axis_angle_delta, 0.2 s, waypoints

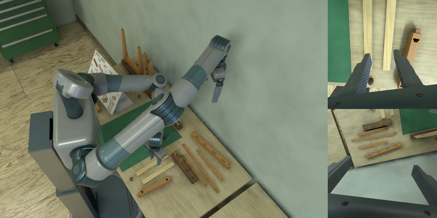R 673 21 1465, 0 0 -100, 0 100 0, 128. L 399 -20 920, 0 1 -100, 55 -84 0, 48. Base. Camera 253 -760 2448, 15 58 -80, 97 -23 2

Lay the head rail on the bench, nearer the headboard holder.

right position: 0.0 0.1 -0.1; rotation: 0.80 -0.58 0.12 0.1
left position: -1.4 -5.8 -4.0; rotation: -0.05 -0.03 -1.00 8.5
